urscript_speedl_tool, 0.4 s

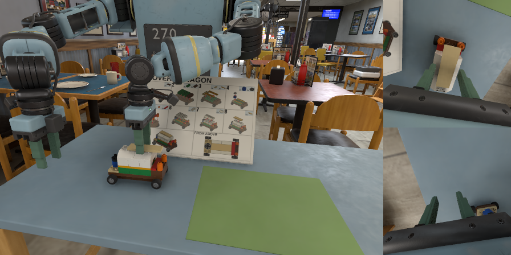R -345 288 493, -1 100 -1, 13 1 99, 40. L -129 288 576, 0 100 -1, -13 -1 -99, 49. Base. Camera 401, 1 37 93, 100 -2 0

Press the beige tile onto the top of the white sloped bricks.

speedl(in_tool([0.000, 0.000, 0.000, 0.00, 0.00, 0.00]), a=5) # right
rq_move(163) # right
speedl(in_tool([0.007, -0.001, 0.000, 0.00, 0.00, 0.00]), a=5) # left
rq_move(209) # left
set_base([0.000, 0.000, 0.000])
